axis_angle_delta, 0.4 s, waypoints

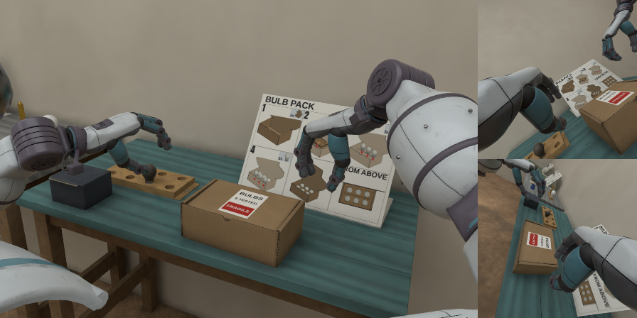R 802 -209 203, 5 8 -100, 38 92 9, 49, tips 21 23 153, 30 93 155, 6 93 155. L 709 158 196, 67 -21 -71, -68 21 -71, 50, tips 21 -23 153, 33 -93 155, 9 -93 154. Base. Camera 23 -446 561, 81 45 -38, 49 -87 3

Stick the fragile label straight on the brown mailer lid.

done
